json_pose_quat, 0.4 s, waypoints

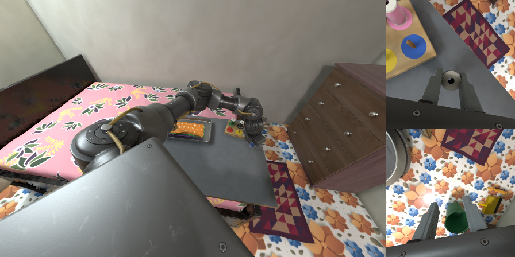R 452 -323 898, 12 -3 -99, 97 -20 12, 40. L 658 186 798, 41 -9 -91, -21 -98 0, 27. Base. Head 50 47. Camera 102 62 1396, 44 53 -73, 77 -64 0
{"right": {"position": [0.452, -0.323, 0.898], "rotation": [0.048, 0.774, 0.630, 0.039], "gripper": 0.040}, "left": {"position": [0.658, 0.186, 0.798], "rotation": [0.025, 0.971, -0.102, 0.215], "gripper": 0.027}, "base": [0.000, 0.000, 0.000], "head": [0.880, 0.818]}

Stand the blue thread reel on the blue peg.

{"left": {"position": [0.691, 0.222, 0.849], "rotation": [0.028, 0.969, -0.122, 0.213], "gripper": 0.023}}
